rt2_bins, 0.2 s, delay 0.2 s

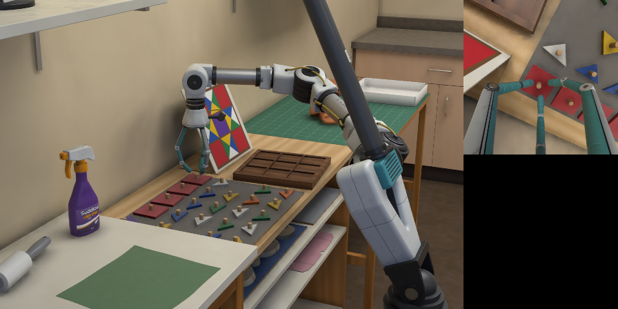R 753 -232 810, 0 -1 -100, 0 100 -1, 35, tips 0 -24 200, 21 12 199, -20 12 199. Base. Camera -256 1702 1590, 40 -86 -32, -91 -42 0

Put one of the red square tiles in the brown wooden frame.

0 130 126 118 128 128 128 232 128 136 128 122 124 128 134 124 128 128 128 128
